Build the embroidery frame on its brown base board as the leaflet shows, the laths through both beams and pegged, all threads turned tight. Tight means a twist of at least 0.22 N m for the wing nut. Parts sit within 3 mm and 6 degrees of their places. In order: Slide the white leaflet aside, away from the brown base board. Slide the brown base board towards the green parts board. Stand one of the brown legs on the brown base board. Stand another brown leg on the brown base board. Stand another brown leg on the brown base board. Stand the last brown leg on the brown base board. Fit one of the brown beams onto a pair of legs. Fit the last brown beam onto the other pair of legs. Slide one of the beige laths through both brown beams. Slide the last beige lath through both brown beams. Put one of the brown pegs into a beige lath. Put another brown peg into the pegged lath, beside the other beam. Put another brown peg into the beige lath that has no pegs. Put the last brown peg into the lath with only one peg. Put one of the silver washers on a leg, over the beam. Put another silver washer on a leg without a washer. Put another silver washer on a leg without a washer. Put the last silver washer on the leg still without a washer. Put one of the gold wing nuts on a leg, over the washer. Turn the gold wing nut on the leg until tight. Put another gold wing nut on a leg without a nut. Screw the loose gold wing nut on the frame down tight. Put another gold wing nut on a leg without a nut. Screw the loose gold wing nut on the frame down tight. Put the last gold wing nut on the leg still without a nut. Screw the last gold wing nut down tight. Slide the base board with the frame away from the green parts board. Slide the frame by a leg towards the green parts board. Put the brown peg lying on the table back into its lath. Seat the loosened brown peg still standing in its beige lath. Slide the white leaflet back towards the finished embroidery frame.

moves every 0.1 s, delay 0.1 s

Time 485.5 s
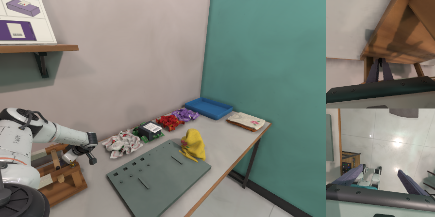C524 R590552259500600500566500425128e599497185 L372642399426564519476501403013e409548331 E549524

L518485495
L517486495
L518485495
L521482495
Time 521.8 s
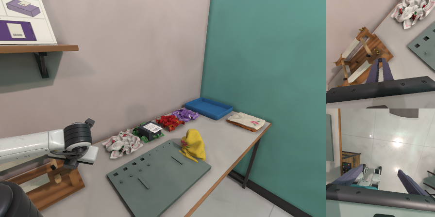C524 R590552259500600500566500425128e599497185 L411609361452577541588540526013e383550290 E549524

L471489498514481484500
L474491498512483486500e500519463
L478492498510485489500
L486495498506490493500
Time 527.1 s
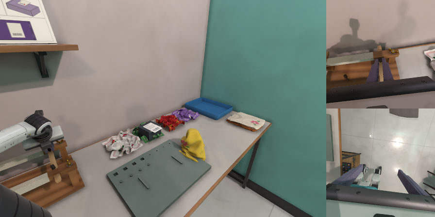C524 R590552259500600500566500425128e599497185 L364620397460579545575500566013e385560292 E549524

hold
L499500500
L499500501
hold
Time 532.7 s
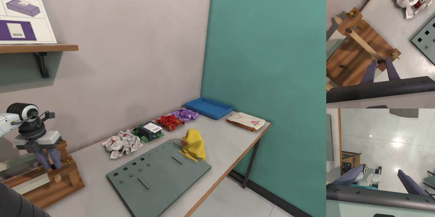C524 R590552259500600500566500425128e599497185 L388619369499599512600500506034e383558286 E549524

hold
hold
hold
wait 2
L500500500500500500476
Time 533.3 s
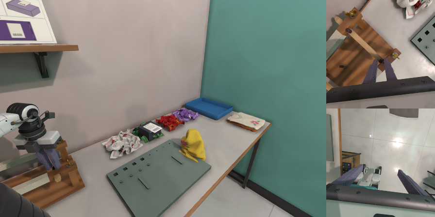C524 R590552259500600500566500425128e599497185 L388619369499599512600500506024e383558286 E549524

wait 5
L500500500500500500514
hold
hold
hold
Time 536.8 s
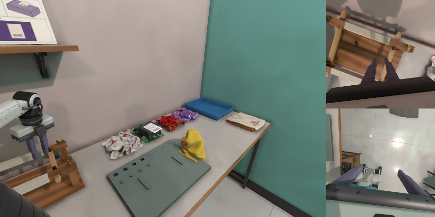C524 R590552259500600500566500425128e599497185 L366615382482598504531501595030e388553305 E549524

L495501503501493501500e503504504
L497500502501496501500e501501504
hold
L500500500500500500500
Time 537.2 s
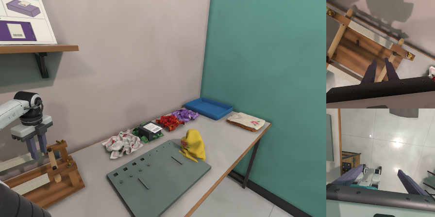C524 R590552259500600500566500425128e599497185 L364615383480598504519500598030e389554307 E549524

hold
hold
B499500500
B491500501
B477500502
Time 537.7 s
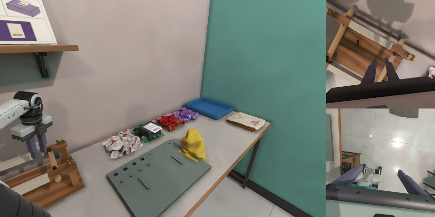C524 R590552259500600500566500425128e598497185 L364615383480598504520500598030e389553306 E549524

B462500503
B451500504
B446500505
B447500505
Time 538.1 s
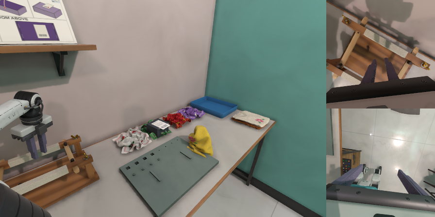C524 R590552259500600500566500425128e601497187 L364615383480598504520500598030e392553309 E549524

B454499505
B466499503
B481500502
hold
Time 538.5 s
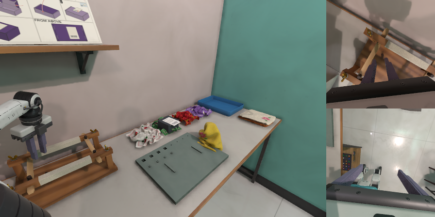C523 R590552259501600501566500425128e600498186 L364615384481598504520500598030e390554307 E549524

hold
hold
hold
hold
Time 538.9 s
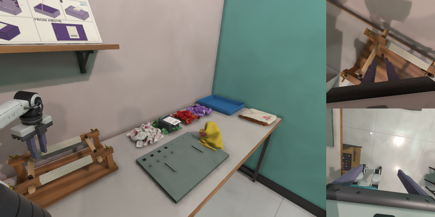C524 R590552259500600500566500425128e599497185 L364615383481598504520500598030e389554307 E549524

hold
hold
hold
L503507502500502500500
L507515505500503500500
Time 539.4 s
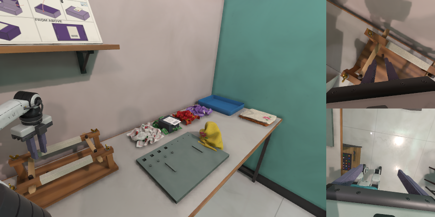C524 R590552259500600500566500425128e599497185 L364615383480598504520500598030e390554307 E549524

L506522506500503500500
L502527505500502500500
L498531503
L495532502e505510505
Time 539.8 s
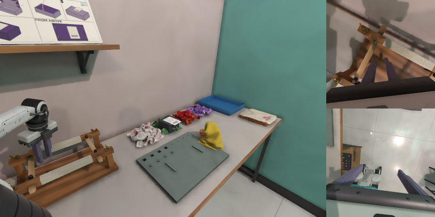C524 R590552259500600500566500425128e599497185 L366625386480598504523500597030e391555308 E549524

L494532502
L494531502
L495524501
L497516501
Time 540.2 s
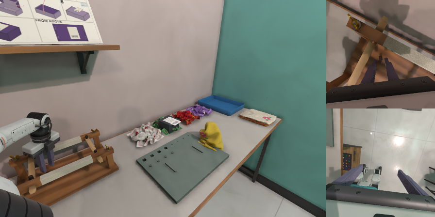C524 R590553259500600500566500425128e599498185 L363641386481598504523501597030e394559312 E549524

L498511501
L498508501
L498508501
L498508500
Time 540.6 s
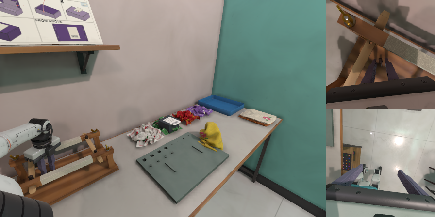C524 R590553259500600500566500425128e599498185 L362645387481598504524500597030e395560314 E549524

L499504500500501500500
hold
hold
hold
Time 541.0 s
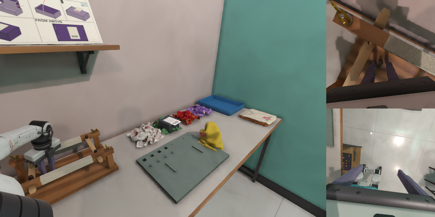C524 R590553259500600500566500425128e599498185 L362647387481598505524500597030e396560315 E549524

L500501500
L500501500500500500470
hold
hold
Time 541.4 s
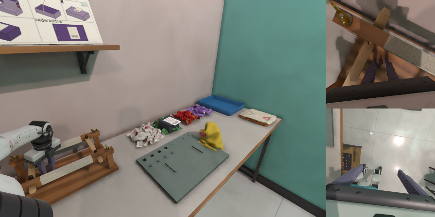C524 R590553259500600500566500425128e599498185 L362647387481598505524500597030e396560315 E549524

hold
hold
hold
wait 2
L502491499
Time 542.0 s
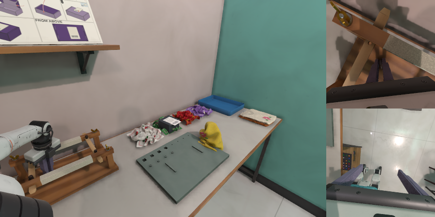C524 R590553259500600500566500425128e599498185 L362647387481598505524500597013e396560315 E549524

L504481499
L505473498
L506468498e492493490
L508462498e493495490
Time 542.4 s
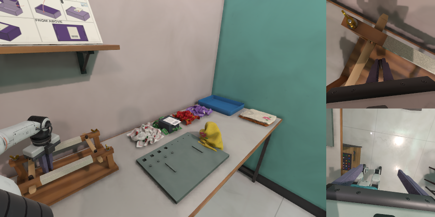C524 R590553259500600500566500425128e599498185 L363640387481598505525500597013e393558312 E549524

L509456497e494494492
L512452496
L516454494499502500500
L529467489499507499500
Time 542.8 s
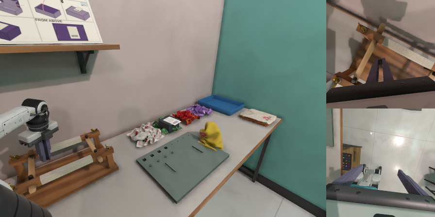C524 R590552259500600500566500425128e599497185 L368620386481598505525499597013e390554307 E549524

L541482485499511499500e493504485
L548493482498514499500
L551499481498515498500
L551502480499515498500e496505489
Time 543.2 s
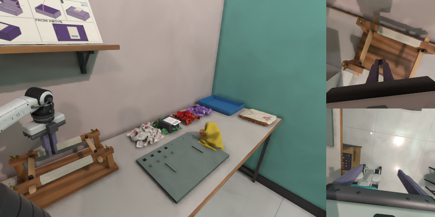C524 R590552259500600500566500425128e599497185 L386610379482598508542500591013e386554299 E549524

L551502480499516498500e497506490
L551501480499516498500e499504495
L552501480499515498500e500502499
L552502480499516499500e501502502
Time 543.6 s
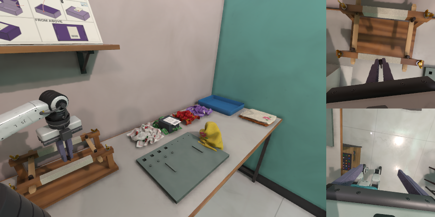C524 R590552259500600500566500425128e599497185 L406610371485598511560500580013e385556296 E549524

L552501480499516499500e503501507
L552501481499516499500e504498511
L552502480499516499500e505497514
L551501480500515499500e507496517
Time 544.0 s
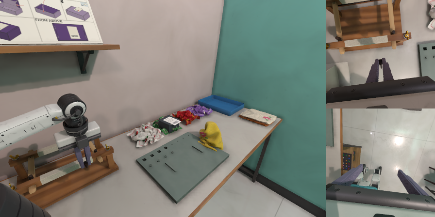C524 R590552259500600500566500425128e599497185 L431610362488598515579500561013e387555300 E549524

L551501481500515499500e510495522
L551504481500515500500e512495526
L549509482500514500500
L542517484500511500500
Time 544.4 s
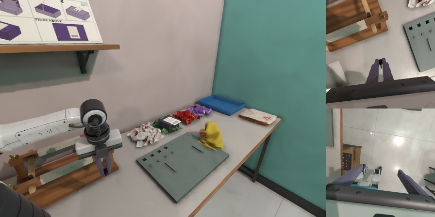C524 R590552259500600500566500425128e599497185 L451611354491598518590500544013e390553308 E549524

L535526486500508499500
L528533489500504499500
L522537492500502499500
L518539493
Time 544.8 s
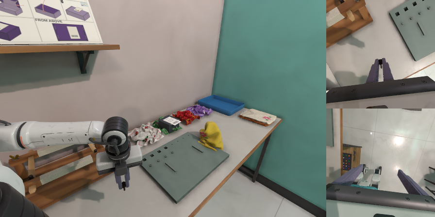C524 R590552259500600500566500425128e599497185 L468624348493598519594501533013e400548323 E549524

L517540493
L517540494
L516538494
L512530495
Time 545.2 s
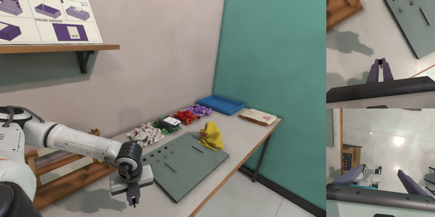C524 R590552259500600500566500425128e599497185 L475642345493598519595500532013e412547334 E549524

L509520496
L505510498
hold
hold
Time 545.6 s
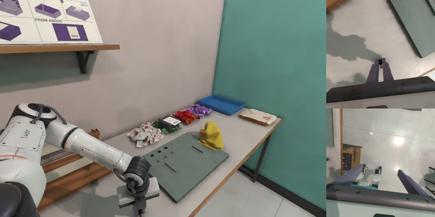C524 R590552259500600500566500425128e599497185 L479650343494598519595500532013e417548337 E549524

hold
hold
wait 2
L500499501
hold
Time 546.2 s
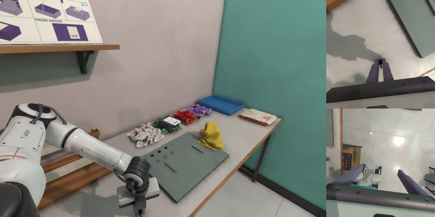C524 R590552259500600500566500425128e599497185 L479650343494598519595500532013e417548337 E549524

hold
hold
L501503500
L501506500
L500507500
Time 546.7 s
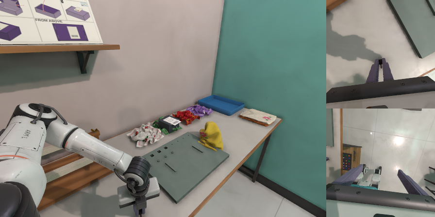C524 R590552259500600500566500425128e599497185 L479651344494598519595500532013e418548337 E549524

L500506500500500500515
L500504500
hold
hold
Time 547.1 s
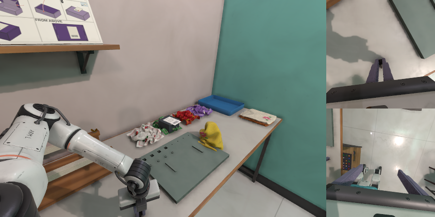C524 R590552259500600500566500425128e599497185 L479652344494598519595500532013e419548338 E549524

hold
hold
hold
hold
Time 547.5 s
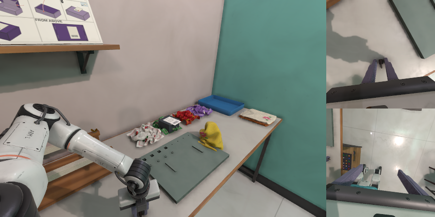C524 R590552259500600500566500425128e599497185 L479652344494598519595500532028e419548338 E549524

L501500499499500500500
L500500499497500499500
L500500500493500498500
L499499500490500497500
L499499499487500496500
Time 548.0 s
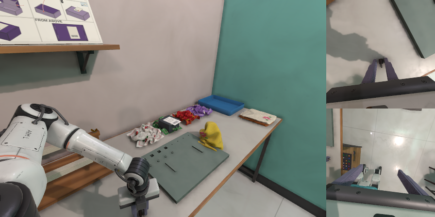C524 R590552259500600500566500425128e599497185 L479652343495599513595500532028e417548337 E549524

L499499498485500495500
L500499498484500494500
L501499498484500494500
L501498498484500494500
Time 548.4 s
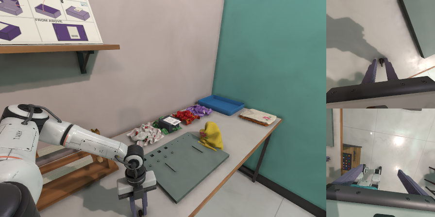C524 R590552259500600500566500425128e599497185 L479652343503600491595500532028e413547334 E549524

L501498498484500495500
L500499498483500495500
L500499499483500494500
L500498500484500494500
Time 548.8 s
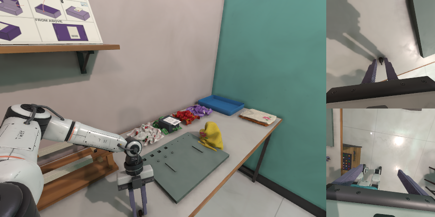C524 R590552259500600500566500425128e599497185 L479651342511594467595501532028e415548336 E549524

L500498500484500495500
L500499500484500495500
L500499501484500494500
L500499501484500494500
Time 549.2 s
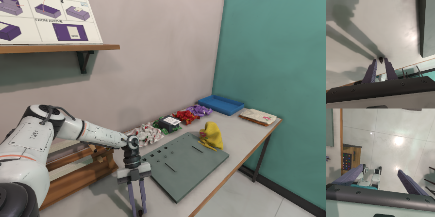C524 R590552259500600500566500425128e599497185 L479651342519579442595501532028e424551341 E549524

L500499501485500495500
L500500501488500496500
L500500500492500497500e518509505
L500500500495500498500
